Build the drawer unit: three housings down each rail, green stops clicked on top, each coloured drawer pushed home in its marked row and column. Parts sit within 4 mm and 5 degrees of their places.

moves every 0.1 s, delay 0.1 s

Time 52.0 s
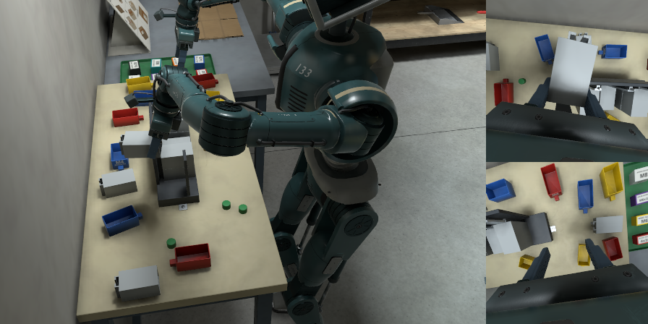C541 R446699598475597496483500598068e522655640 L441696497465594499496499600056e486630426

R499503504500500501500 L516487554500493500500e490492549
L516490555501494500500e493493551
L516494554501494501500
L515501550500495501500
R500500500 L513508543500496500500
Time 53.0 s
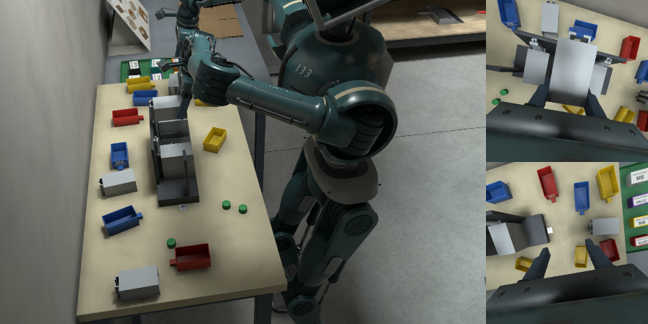C541 R445700598475597496483500598068e523655640 L451700531466594495483498598056e482632461

hold
hold
hold
L502501500499501500500
L504502501
L503502501499501499500e501498503
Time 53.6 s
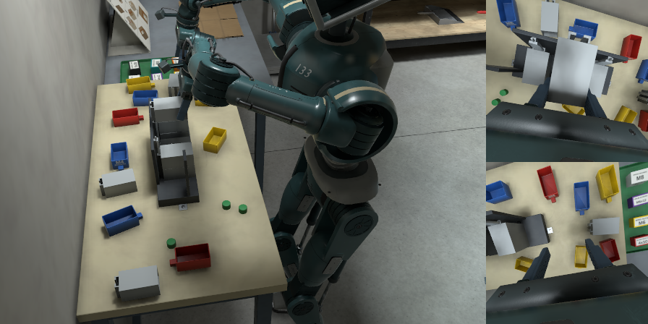C541 R445700598475597496483500598068e523655640 L452701531466594495483499599056e482632462

L501503500
L500504500500500500500
L500506500
L500506500
L500506500
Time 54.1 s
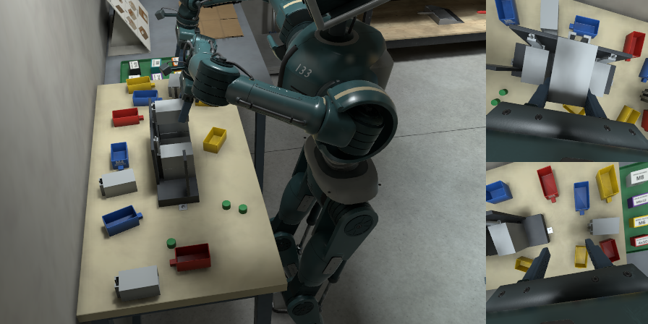C541 R445700598475597496483500598068e523655640 L452703531466594495484500599056e482633462

L500506500
L500506500
L500504500
L500502500
L500501500
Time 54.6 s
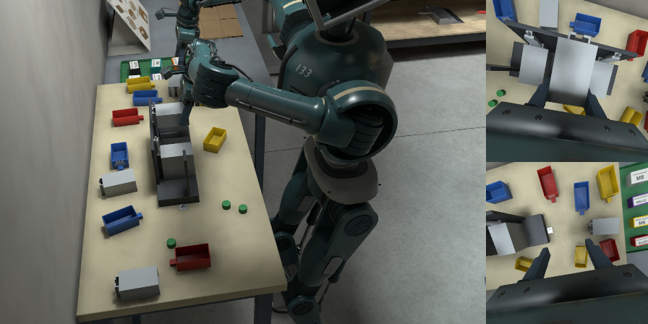C541 R445700598475597496483500598068e523655640 L452706531466594495484500599056e482634463

hold
hold
hold
L500504500
L500510500
L500520500
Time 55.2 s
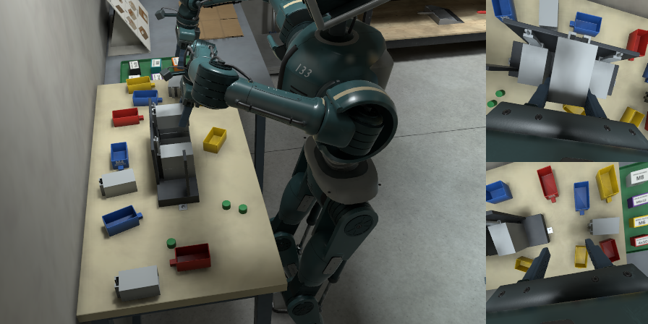C541 R445700598475597496483500598068e523655640 L452709531466594495484500599056e482636463

L500529500
L501533500e498515506
L501531500e499513506
L500526500e499513504
L500520500e498516500
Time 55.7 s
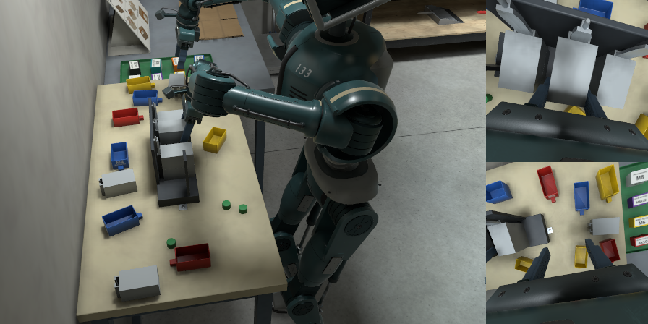C541 R445700598475597496483500598068e523656640 L452724531466594495484500599056e481644466

L500511500e498514498
L501505500500500500512e498513497
hold
L500501500
hold
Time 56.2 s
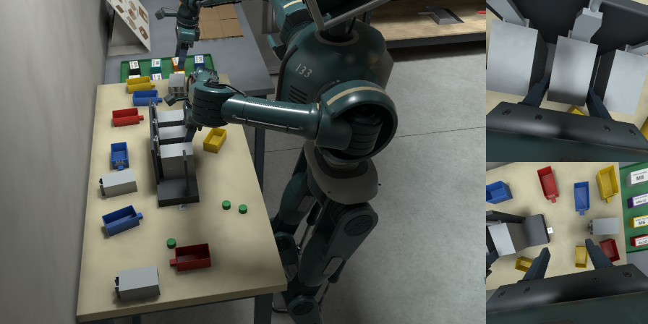C541 R445700598475597496483500598068e523655640 L452727531466594495484500599068e480649465

hold
hold
R500495500 L501495500
R499489498500500500510 L503488500
R495481485 L507472501
R490477470 L509457501500500500510
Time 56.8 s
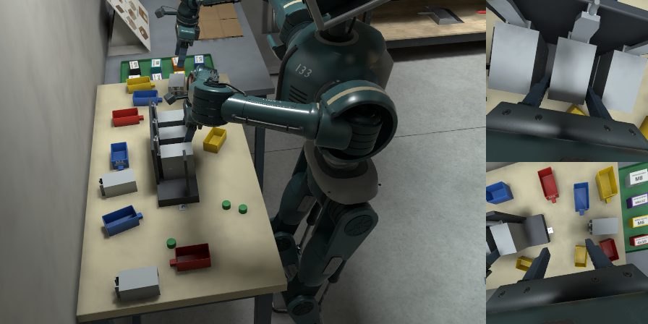C541 R445697598475597496483500598077e520654639 L453723531466594495484500599068e480645464

R484484454500499499500 L506447497
R481496444500498499500 L502446488e505467483
R479504439500498499500e447480474 L497460468
R479507439500498499500e448478468 L494479449500499500500
R479508439500498499500 L492495438
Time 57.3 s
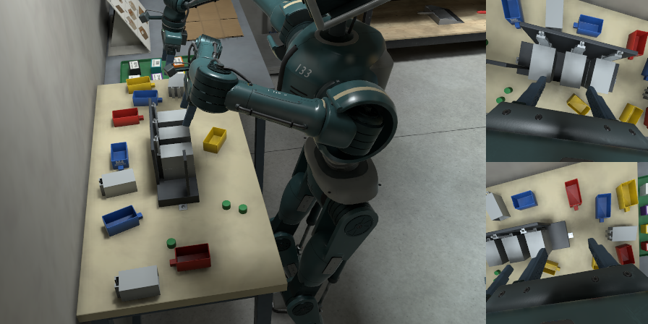C541 R434693567477597495480500598078e494644628 L454699519466594495483500599078e482632449

R480509440500497499500 L492502437
R480510440500497499500 L493506437
R480511441500497499500 L493508437499499499500
R480512440500497499500 L492510437
R480514441500497499500 L492510438e524505449
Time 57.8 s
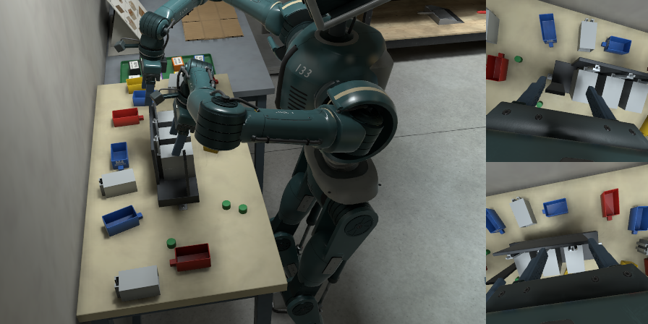C541 R424698539479598495475499597078e471641603 L450701489466594494483500598078e489634418

R480519443500498499500 L493510438e527505453
R481525445500498499500 L493509438500499500500e530507455
R483534451500497499500 L493510437e532510459
R485541458500497499500 L493511438e532510465
R489546470500498499500 L492513439
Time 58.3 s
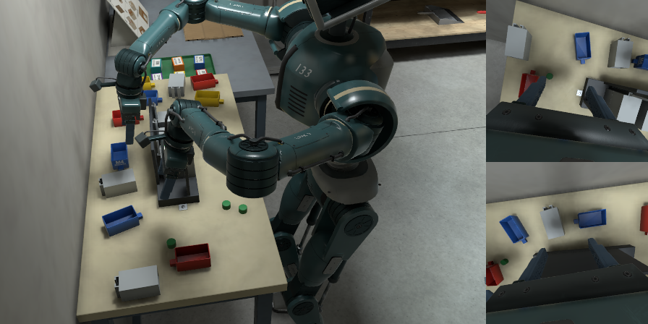C541 R415712510483598495471500596078e460649575 L446707455466594494482499598078e505638394

R492546481 L492516440
R495539492500499500500 L494522442500499499500
R498530497 L494528445
R499517500 L495534456
R500508501 L497537468
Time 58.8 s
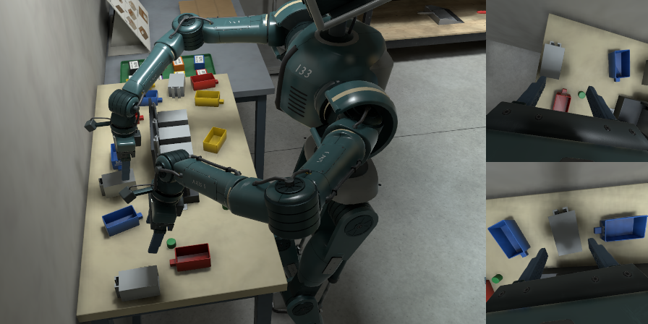C541 R412731502484599495469500595078e459659566 L442718424467594494481499598078e518647383

L498533482e500511499
L499526494e494507503
L500516499
R500500500 L500508500
hold
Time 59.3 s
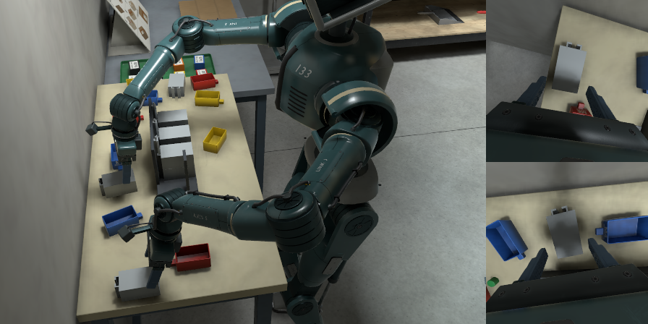C541 R412733502484599495469500595078e459659567 L441732417467594494481500598078e517651383

hold
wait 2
R500505500
R499511500
R499516500
R499519500
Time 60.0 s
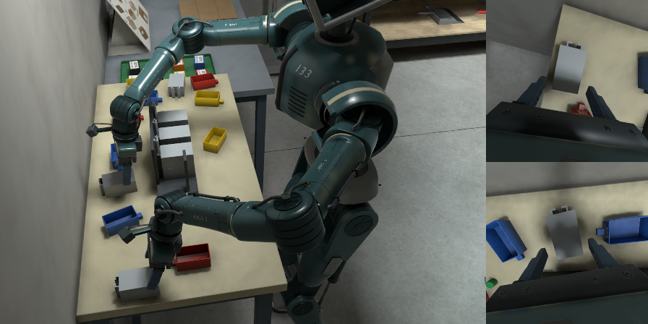C541 R411736502484599495469500595078e459661566 L441732417467594494481500598078e517651383

R499521500
R499519500
R500514500e501504497
R501509500
R500504500
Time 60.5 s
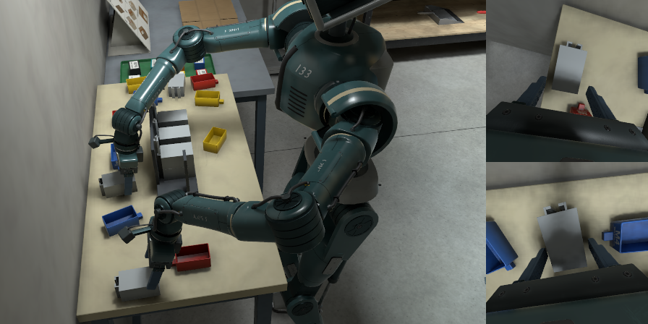C541 R411745502484599495469500595078e459665563 L441732417467594494481500598078e517651383

hold
R500500500
R501500500500500500470
hold
hold
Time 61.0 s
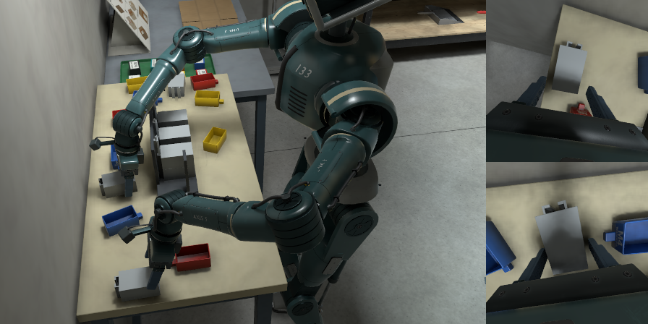C541 R411745502484599495469500595072e459666563 L441732417467594494481500598078e517651383

hold
hold
hold
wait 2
R500495500500500500490
R499488500
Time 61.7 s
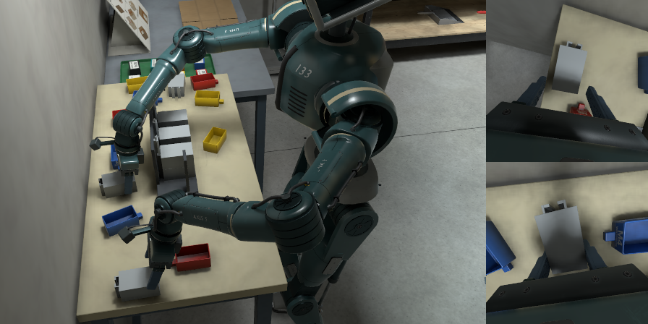C541 R411745502484599495469500595056e459665564 L441732417467594494481500598078e517651383

R499472500
R500457500
R501445500500501500500
R502440501500503500500
R504439503500503500500
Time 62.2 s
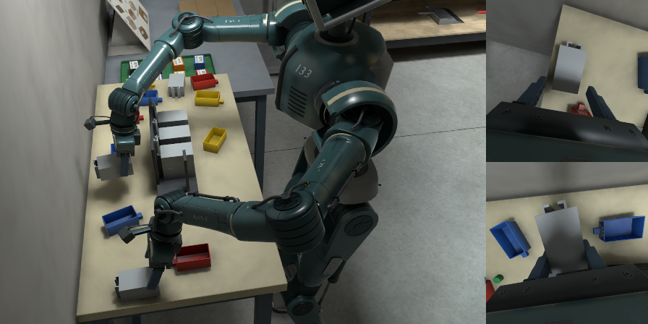C541 R412718503483598495472500596056e459653568 L441732417467594494481500598078e517651383

R508441506500503500500
R515444512500503500500
R523449517500504500500
R534463525500504499500e511475534
R542480531500504499500
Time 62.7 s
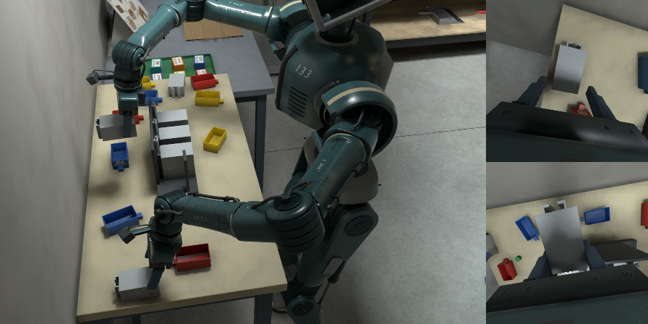C541 R422694510482598496477500597056e462638580 L441732417467594494481499598078e517651383

R547497535500503500500
R548507535500503500500
R544512532501503499500
R539513528501503499500
R530514521
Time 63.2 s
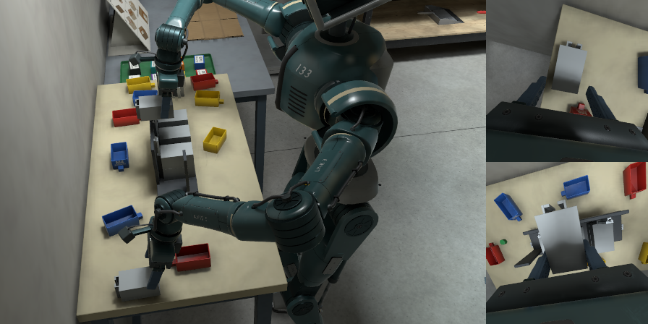C541 R447697528482598497483499599056e471637602 L441732417467594494481499598078e517651383

R519513514
R509510507500500499500
R503506502
hold
R500501499
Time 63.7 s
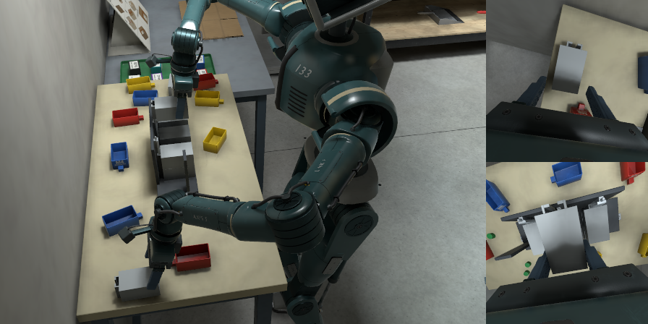C541 R451700531483598498484500599056e473639606 L441732417467594494481500598078e517651383

hold
hold
R500502500
R500504500
R500506500
R499507500
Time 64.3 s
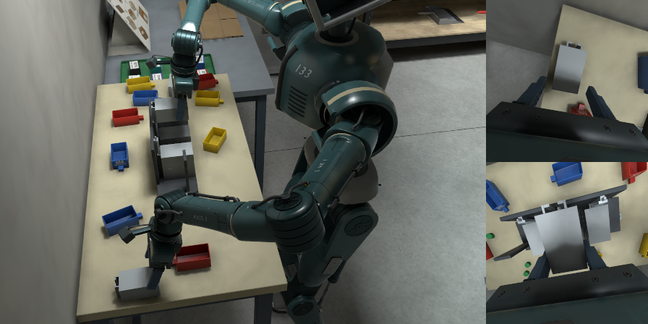C541 R451702531483598497483500599056e473640606 L441732417467594494481500598078e517651383

R500507500e500499501
R500507500
R500506500
R500505500
R500504500
